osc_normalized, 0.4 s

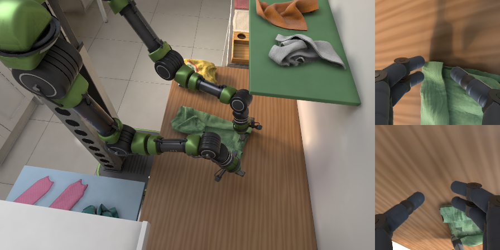R 617 -223 858, 21 18 -96, -88 47 -11, 34, tips 0 -26 145, 12 26 146, -12 25 146. L 693 -11 838, 43 28 -86, -23 -89 -40, 34, tips 0 26 145, 12 -25 147, -12 -25 147. Base. Camera 478 -573 1766, -7 51 -86, 99 14 0

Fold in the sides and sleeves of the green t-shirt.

[0.000, 0.000, 0.000, 0.000, 0.000, 0.000, 0.45, 0.000, 0.000, 0.000, 0.000, 0.000, 0.000, 0.000, 0.000, 0.000, 0.000, 0.044, -0.035, 0.000, 0.000, 0.000, 0.54, 0.000, -0.019, -0.006, 0.000, 0.020, -0.006, 0.000, 0.026, -0.006, 0.000, 0.000, 0.000]
